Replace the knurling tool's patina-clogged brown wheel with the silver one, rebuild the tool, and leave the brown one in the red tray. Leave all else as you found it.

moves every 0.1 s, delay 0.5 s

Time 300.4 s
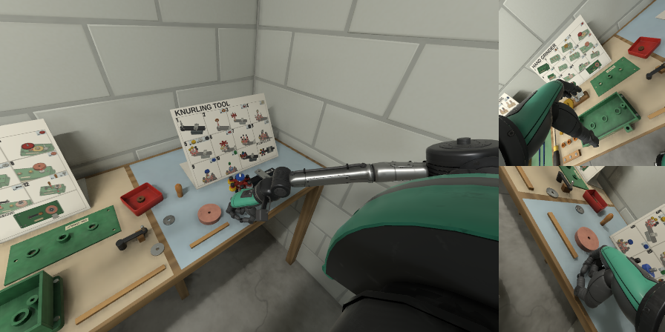C537 R499628346500600500406500535001t518534606i518557608m506543569r490540562l479539556e595545315 L387565267500600499561499421096t515512623i521394624m504394625r487393622l472396602e392561176 E462534

R500494500
R500482500
R500470500
R500457500
R499450501
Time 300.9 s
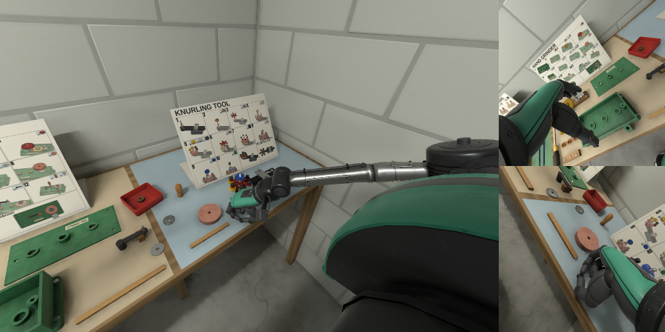C537 R499627346500600500406500535001t518534606i519557608m506543568r490541560l479540555e595545315 L387565267500600499561499421096t515512623i521394624m504394625r487393622l472396602e392561176 E462534

R498453508500497500500
R498461517499493500500
R497475527499488500500t499503499i500496499
R496487532499484500500i500497499
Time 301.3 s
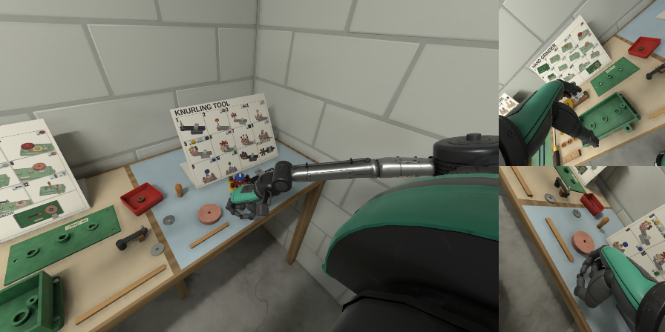C537 R499619346500600500406500535001t518534606i519556608m506543568r490541560l479540555e597540313 L387565267500600499561499421096t515512623i521394624m504394625r487393622l472396602e392561176 E462534

R495496536499481500500t500502499
R495499539500480501500e475522519
R495500539500481501500t501503499i501496498
R495500539501481500500t500504498i501495497
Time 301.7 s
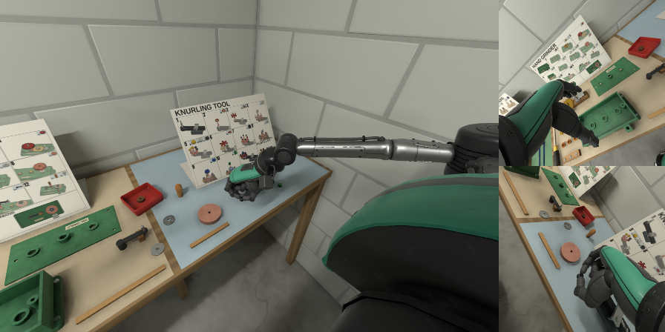C537 R498603349500600501405500531001t518534606i519556608m506543567r490541560l479540555e598537313 L387565267500600499561500421096t515512623i521394624m504394625r487393622l472396602e392561177 E462534

R495502537501481500500m500501499r500501499l500500499
R495505535501482500500t500505498m500501498r500501498
R497512524500488500500l500501498
R498518513r500501498
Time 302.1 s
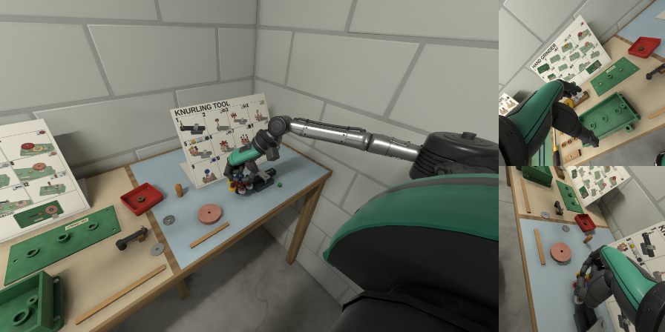C537 R496599363500600499400500506001t518534607i519556609m506543567r490541560l479540555e590545319 L387565267500600499561500421096t515512623i521394624m504394625r487393622l472396602e392561176 E462534

R500515505501499499500m500500499
Rt500503499i501496498
R501500500501500500500m500500501r500499501l500499501
Rm500500502r500499502
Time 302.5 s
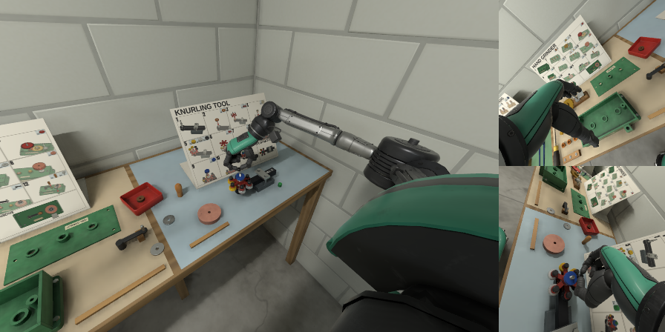C537 R494600380499600500403499477001t518534607i519556608m506544566r490542559l479540554e571554328 L387565267500600499561500421096t515512623i521394624m504394625r487393622l472396602e392561176 E462534

Rl500499502
Rm500500502
hold
hold
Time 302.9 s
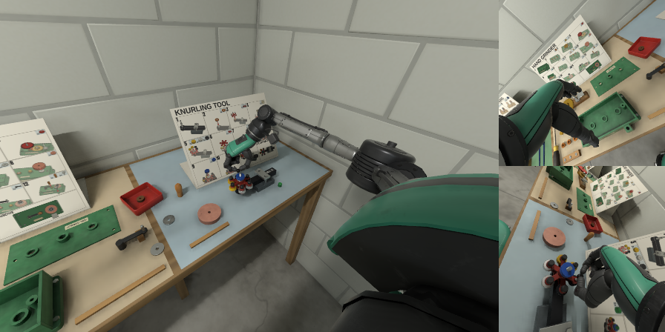C537 R494605382500600500403500475001t518534607i519556608m506544565r490543558l478541552e570555328 L387565267500600499561499421096t515512623i521394624m504394625r487393622l472396602e392561176 E462534

R501506502
R501512504
R500513503
R500509501
hold
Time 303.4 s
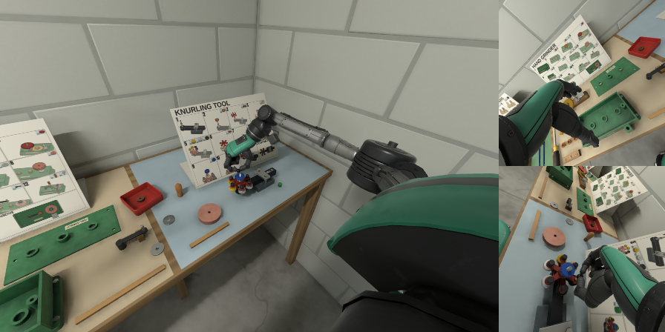C537 R494605382500600500403500475001t518534607i519556608m506544568r490542560l478540555e570555328 L387565267500600499561499421096t515512623i521394624m504394625r487393622l472396602e392561176 E462534

R500502500
hold
hold
R500503500t500505498i500495497r500500501l501500500
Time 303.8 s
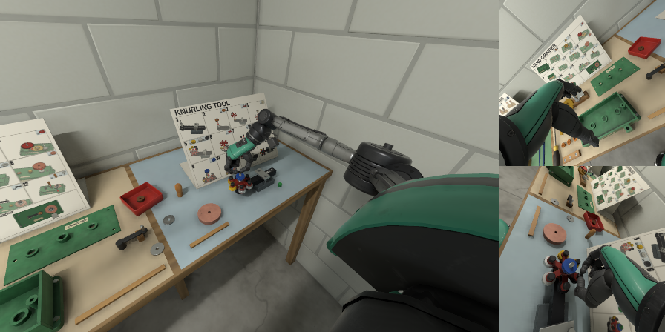C537 R494609383500600500403500475001t518534607i519556608m506544568r490542560l478540555e568557328 L387565267500600499561499421096t515512623i521394624m504394625r487393622l472396602e392561176 E462534

R500505500t501508497i501492496
R501506500t501508496i501492495
R501507500t501509496i502491495
Rt501510496
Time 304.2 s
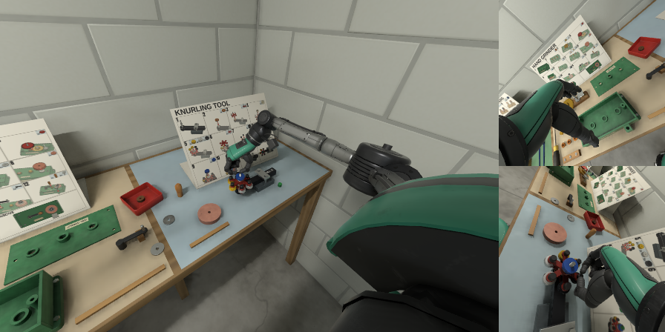C537 R494609383500600500403500475001t518534607i519556608m506544568r490542560l478540555e568557328 L387565267500600499561500421096t515512623i521394624m504394625r487393622l472396602e392561177 E462534

R500506500t501510496i502490495
Rt501511495i502489494m500500499r499500499
hold
hold
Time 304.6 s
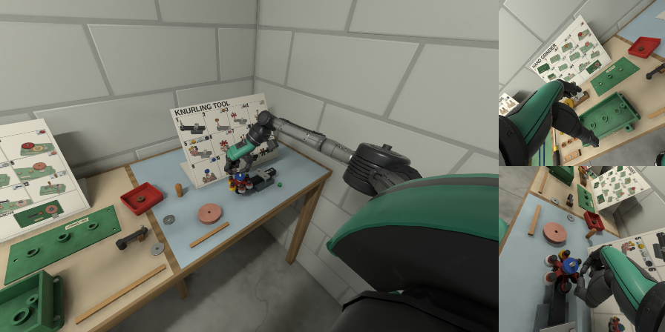C537 R494610384500600500403500475001t518534606i519556608m507544568r490542561l479540555e568557328 L387565267500600499561500421096t515512623i521394624m504394625r487393622l472396602e392561177 E462534

Rt500507497i496493496
Rt500505499i495496498m500500501r500500501
hold
Rt502504499m500499502r500500502l500500502
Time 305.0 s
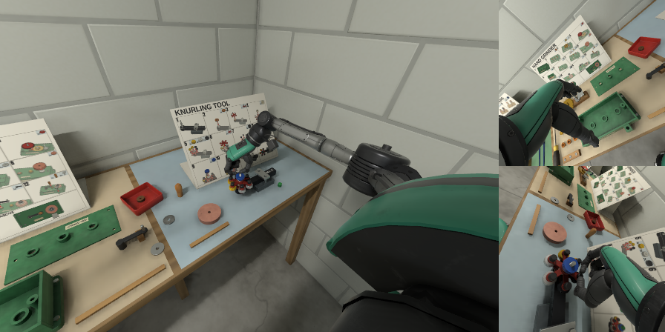C537 R494610384499600501403500475001t518534606i523555608m507544568r490541560l479540555e568557328 L387565267500600499561500421096t515512623i521394624m504394625r487393622l472396602e392561177 E462534

hold
R501503501
R502499501
R502497501
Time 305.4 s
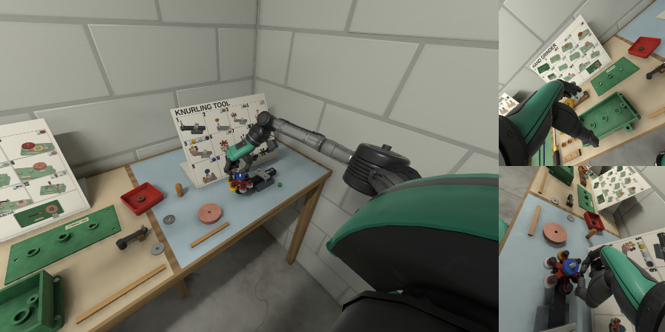C537 R493610383500600500403500475001t517534606i520556608m507544568r490541560l479540555e568557329 L387565267500600499561500421096t515512623i521394624m504394625r487393622l472396602e391561177 E462534

R501497501m500500501r500499501
hold
hold
hold
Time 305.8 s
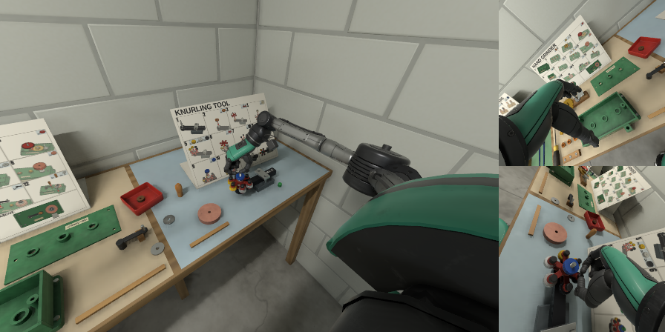C537 R494610383500600500403500475001t517534606i519556608m507543569r490541562l478540556e568557328 L387565267500600499561500421096t515512623i521394624m504394625r487393622l472396602e392561177 E462534

R500498501t501503499i500497499
Rt500501500i500499500
Rt500499500i500501500
Rt500498500i500502500
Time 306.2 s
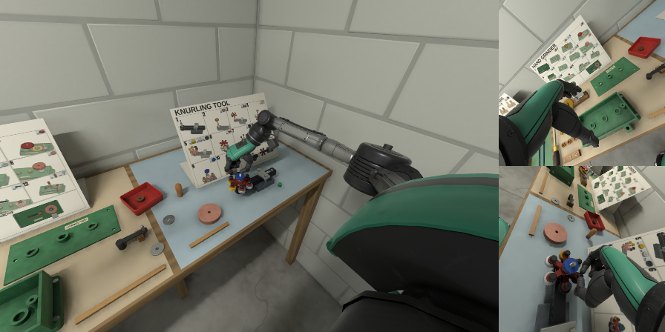C537 R494609383500600500403500475001t518534607i519556608m507543570r490540563l478540557e569557328 L387565267500600499561500421096t515512623i521394624m504394625r487393622l472396602e392561176 E462534

Rt500497500i500503500
Rt500497500i500503500
Rt500493501i499509499m500500502r500500501l500500501
Rt500495500m500500503r500500502l500500502
Rt500498499i499506499m500500503r500500502l501499502
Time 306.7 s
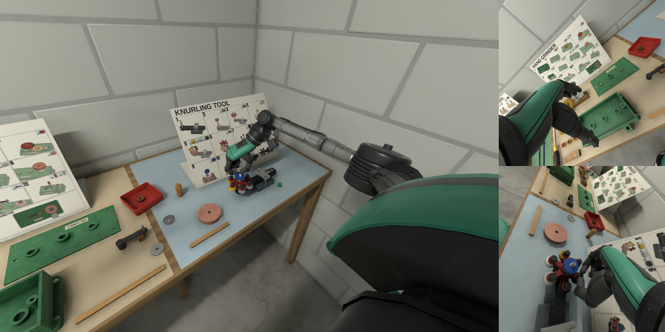C537 R494609383500600500403500475001t518534607i519556609m507543570r490540563l478540557e569557328 L387565267500600499561499421096t515512623i521394624m504394625r487393622l472396602e392561176 E462534

Ri499502500r500500502l501499502
R501496500t499499499i499503500m500500501
R503489500500503500500i499502500
R506485500500507500500
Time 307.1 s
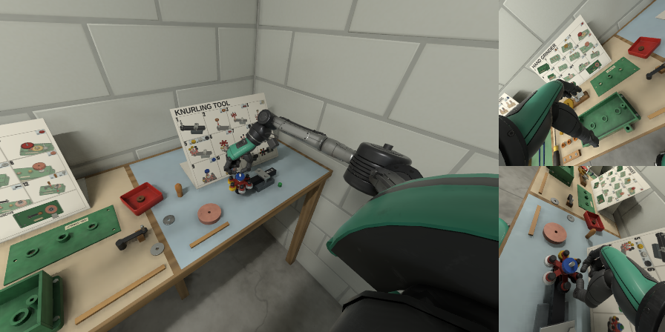C537 R494609383500600500403500475010t518528608i519563608m507543571r490540563l478540557e569557328 L387565267500600499561499421096t515512623i521394624m504394625r487393622l472396602e392561176 E462534

R509488501500513500500t500499500
R511494501500517500500
R512498501500519500500m500500501e523489492
R512500502500519500500
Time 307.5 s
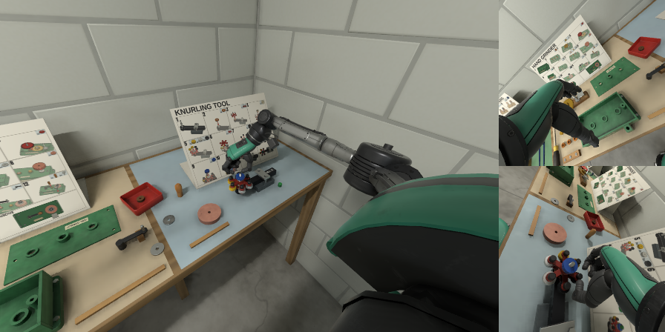C537 R494608383500600500403500475014t517526606i517568608m507543574r490540566l479539559e569556328 L387565267500600499561499421096t515512623i521394624m504394625r487393622l472396602e392561176 E462534

R513500502500519500500
R513500501500520500500
R513499501500520500500
R513500501500519500500
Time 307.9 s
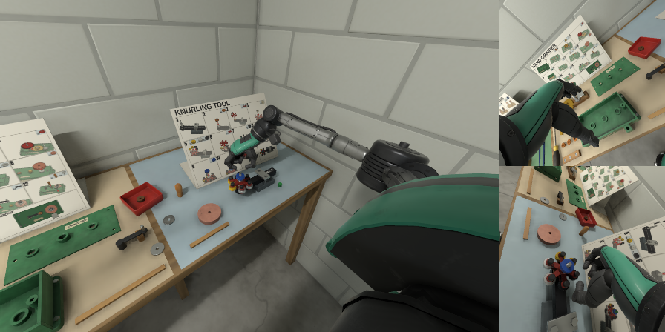C537 R497604384500600500400500491015t517525606i517568608m507543574r490540566l479539559e575554326 L387565267500600499561499421096t515512623i521394624m504394625r488393622l472396602e392561176 E462534

R513500502500519500500
R513500502500519500500
R513500502500519500500
R513499501500520500500
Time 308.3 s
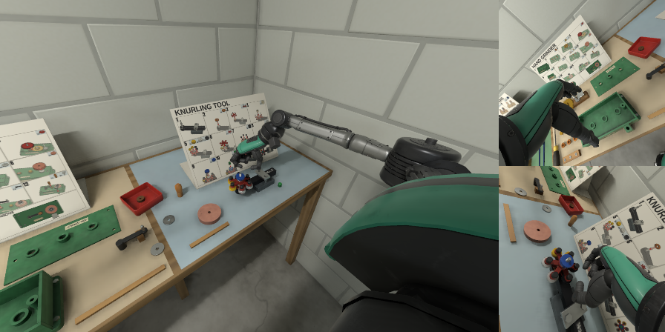C537 R503604384500600500403500522015t517525606i517568608m506543575r490540566l479539559e586548321 L387565267500600499561499421096t515512623i521394624m504394625r487393622l472396602e392561176 E462534

R513499501500520500500
R514499502501519500500
R514500502500519500500
R513500501500520500500
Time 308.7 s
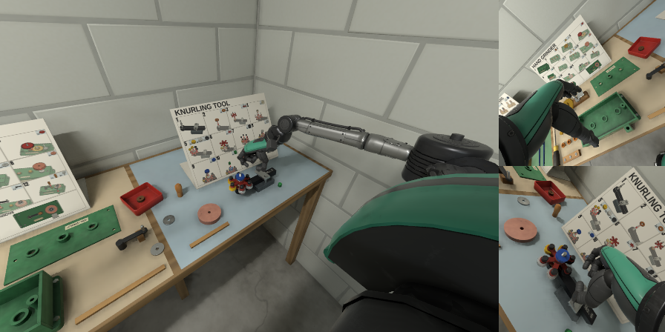C537 R508604385500600500411500545015t517525606i517568608m506543575r490540566l479539559e590545319 L387565267500600499561499421096t515512623i521394624m504394625r487393622l472396602e392561176 E462534

R513500501500520499500
R513500502500520499500
R513500502500519500500
R513500501500519500500
